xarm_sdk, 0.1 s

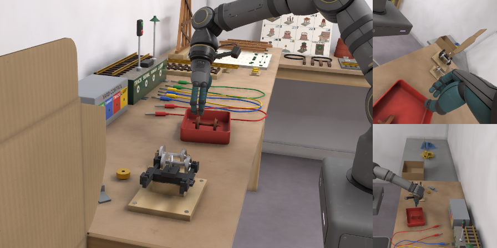R 464 -129 82, -1 0 -100, 0 100 0, 16, tips 13 25 104, 17 54 106, 3 53 105. Base. Camera 274 865 404, 21 -92 -34, -97 -23 5
arm.set_servo_cartesian([464.2, -129.2, 81.6, -179.9, -0.8, 179.9])
arm.set_gripper_position(168)
arm.move_thumb(12.6, 25.2, 104.1)
arm.move_index(17.1, 54.1, 105.9)
arm.move_middle(2.9, 53.4, 105.3)
base.move(0.0, 0.0, 0.0)

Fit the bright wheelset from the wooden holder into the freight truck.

arm.set_servo_cartesian([471.4, -67.6, 84.4, -179.9, -0.4, 179.9])
arm.set_gripper_position(174)
arm.move_thumb(11.9, 24.6, 104.1)
arm.move_index(18.1, 54.1, 104.9)
base.move(-0.1, 0.1, 0.0)
